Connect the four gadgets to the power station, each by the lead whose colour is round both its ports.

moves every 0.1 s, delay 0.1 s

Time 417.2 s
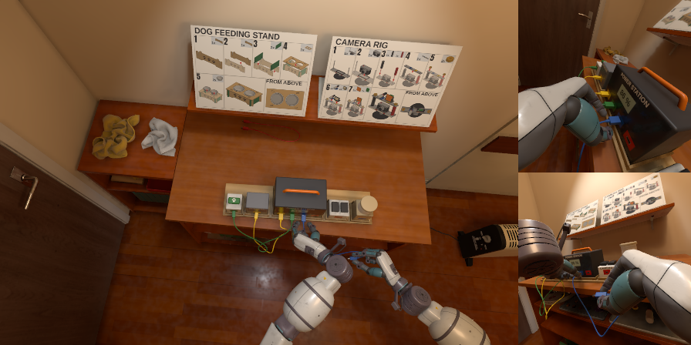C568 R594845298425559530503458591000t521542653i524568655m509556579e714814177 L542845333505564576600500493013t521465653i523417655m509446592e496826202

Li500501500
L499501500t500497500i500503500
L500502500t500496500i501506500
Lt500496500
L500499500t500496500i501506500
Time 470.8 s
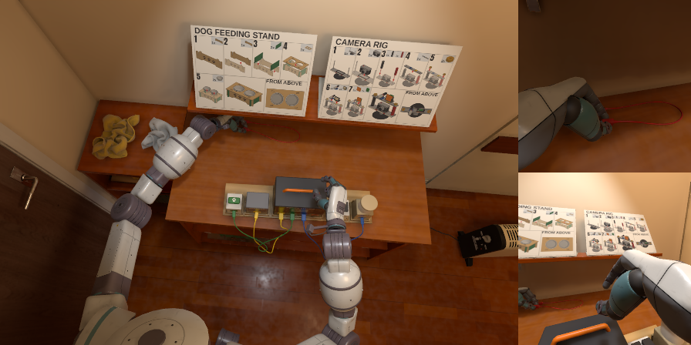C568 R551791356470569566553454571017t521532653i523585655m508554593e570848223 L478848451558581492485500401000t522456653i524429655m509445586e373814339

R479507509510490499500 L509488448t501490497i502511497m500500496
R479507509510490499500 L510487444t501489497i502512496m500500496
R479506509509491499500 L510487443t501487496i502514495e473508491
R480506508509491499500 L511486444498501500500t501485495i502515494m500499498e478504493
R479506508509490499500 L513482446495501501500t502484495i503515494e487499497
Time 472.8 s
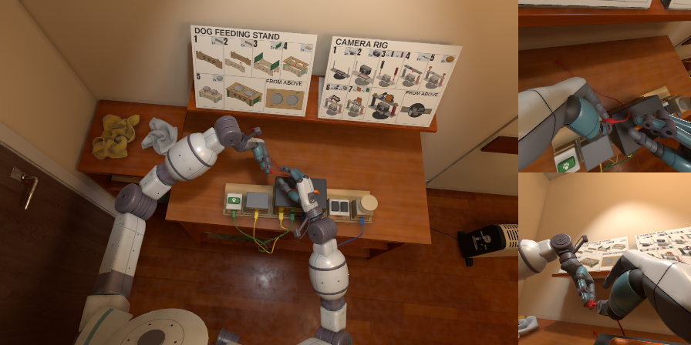C568 R519799370437538567517422560017t521532653i523585655m508554593e565854220 L504804382543564436480438424000t523456653i525429655m509444579e382799344

hold
hold
R497498500501500500500 L500496499
R494497500502501501500 L500491498
R490496501503502502500 L499486497e499490502
R488496501503503502500 L499485497
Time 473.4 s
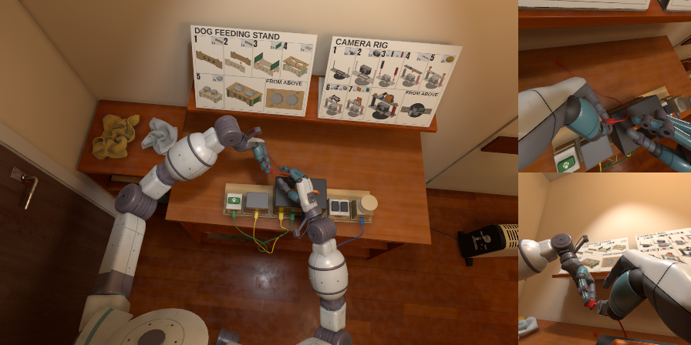C568 R518798370437537568517421559017t521532653i523585655m508554593e565855221 L504802381543564436480438424000t523456653i524429655m509444579e382798344

R487496502504503502500 L499485497
R487498504503502502500 L499488497
R489500506502501501500 L500491498
R491501507 L500496499
R493502507
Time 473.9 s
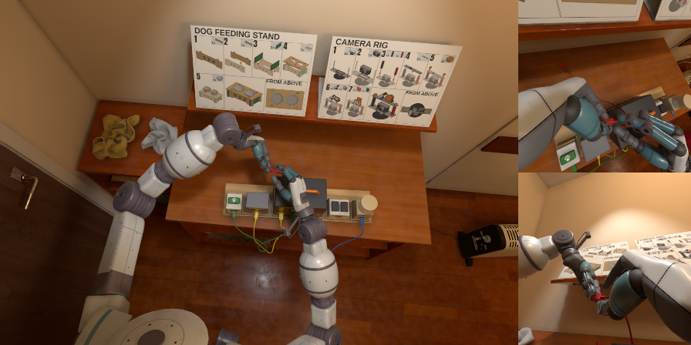C568 R512797371438532572522419554017t521532653i523585655m508554593e558861224 L504796380543564436480438424000t523456653i524429655m509444579e382795345

R495502506 L500500500
R497501504
hold
hold
hold
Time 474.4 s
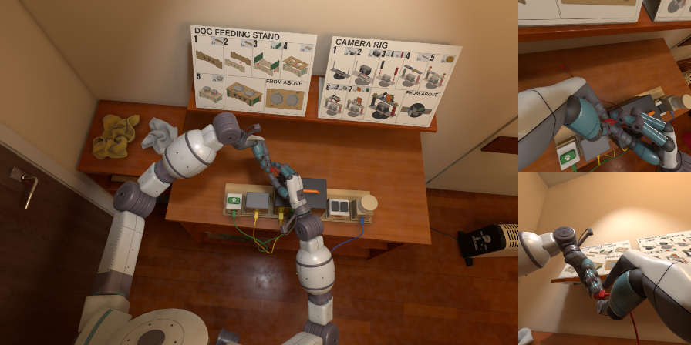C568 R510797374438532572522419554017t521532653i523585655m508554593e556861226 L504795380543564436480438424000t523456653i524429655m509444579e382794345

hold
hold
hold
R499502500501498501500t500501500i500498500
R498503500501497502500t501505500i501494500
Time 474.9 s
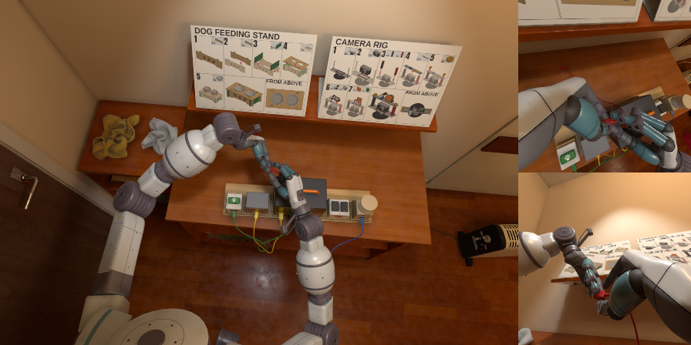C568 R510797374438531572522419554017t521532653i523585655m508554593e556861226 L504795380543564436480438424000t523456653i524429655m509444579e382794345

Ri501494500
Rt500504500i501494500
Rt500503500i501494500
Rt500503500i501494500
Rt500504500i500499499
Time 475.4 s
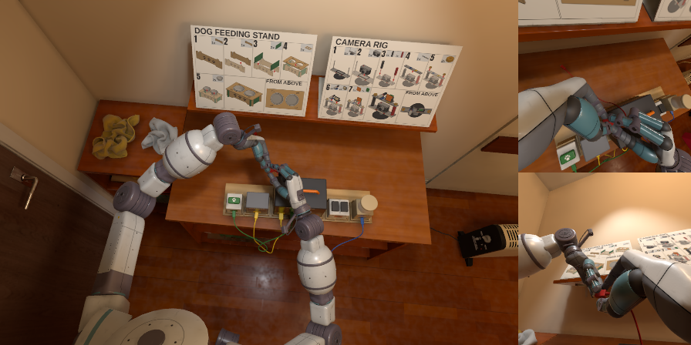C568 R509798374436530571522419554007t522538653i524576655m508554593e558860225 L504795380543564436480438424000t523456653i524429655m509444579e382794345

Rt500504500i500500499
Rt500499500i500497499
Rt501507498i502487497m500500498
Rt501517494i503478493m500499496
Rt502524491i504473490 Lt502493498i501508497
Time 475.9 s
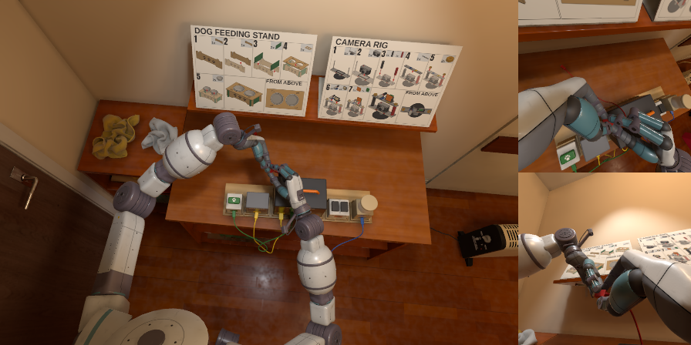C568 R509798374436530571522419554003t522540653i524574655m508554592e558860225 L504795380543564436480438424000t523457653i524429655m509444579e382794345

Ri504475490m500500496 Lt502491497i501510497
Rm500500496 Lt502489497i502511496
Ri505474490m500500496 Lt502488496i502513495
Rm500500496 Lt501493498i501507498
Lt500499500i500501500
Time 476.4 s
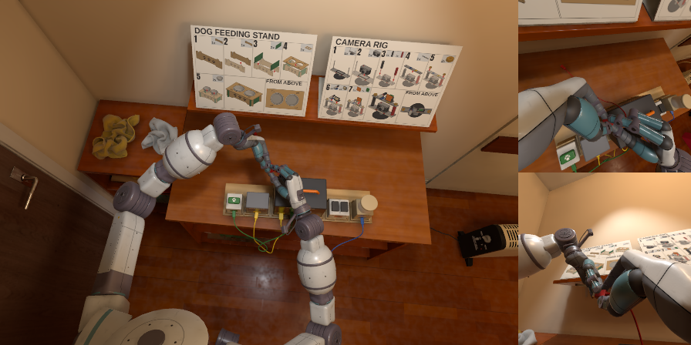C568 R509798374436530571522419554001t521542652i524574655m508554586e558860226 L504795380543564436480438424000t523456653i524430655m509444579e382794345

Rt503521493m501500496 Lt501500500i500499500
Lt501500500i500499500
Rt504521493i501474489m500501497 Lt501500500i500499500
R500500500 Lt501501500i500498500
Lt501504500i499495500
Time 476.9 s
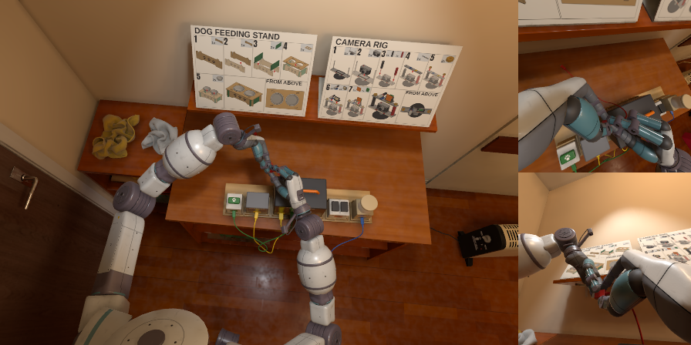C568 R509798374436530571522419554001t520542652i526573655m509554581e558860225 L504795380543564436479438424002t522459654i524428655m509444579e382794345

Rt506523492m500501499 Lt500508499i499490499m500502504
Lt499510500i498489500m500501504
Lt499511500i499489500m500501509
Lt499507500i499493500m500500505
hold
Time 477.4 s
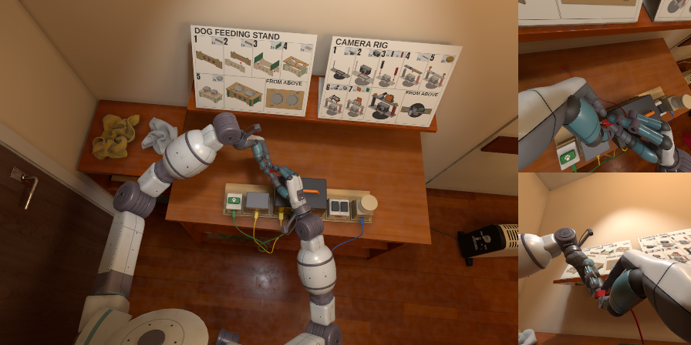C568 R509798374436530571522419554003t521541652i524573655m509556579e558860225 L504795380543564436480438424018t522469653i523415655m509446584e382794345

Lm500500503
hold
Lm500500503
Lm500500503
L499499501
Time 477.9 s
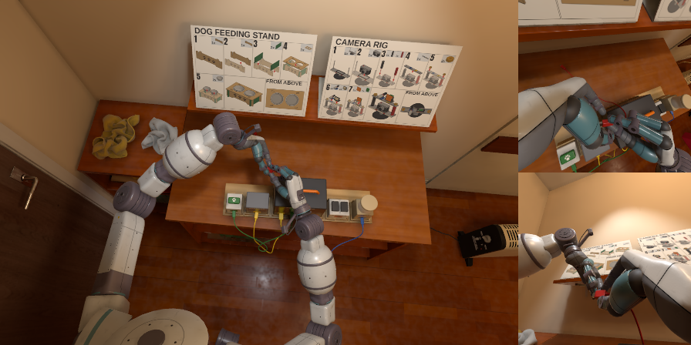C568 R509798374436530571522419554003t521541652i524573655m509556579e558860225 L504795380543564436480438424023t522472653i522412654m509446590e382794345

L496497503m500500502
L493495506
L489492509
L487491511501501501500
L484493510504503504500
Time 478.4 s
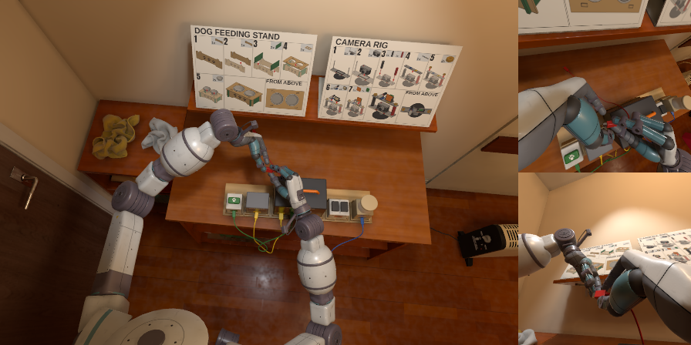C568 R509798374436530571522419554003t521541652i524573655m509556579e558860225 L500793382543564436480438424023t522472653i522412654m509446592e381793345

R500499501 L483499507507505506500
R499498502 L481506502508506507500
R497495504498500500500 L478514497509507508500
R494492507496500501500 L474520494510508509500
R491487510495500501500 L471524493511508510500e475499499
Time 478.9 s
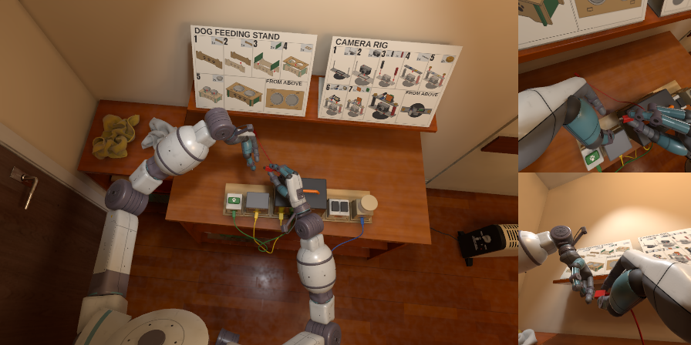C568 R509797375436531570522420555003t521541652i524573655m509556579e557860227 L490796384530576442478446419023t522472653i522412654m509446592e377790346

R489485513494501501500 L469526492512508511500
R488482515493501501500 L467527491513507512500
R486479517492501502500 L466529490514507513500
R483476519491500502500 L466529490513507513500
R479474520489500501500 L467529490513507513500
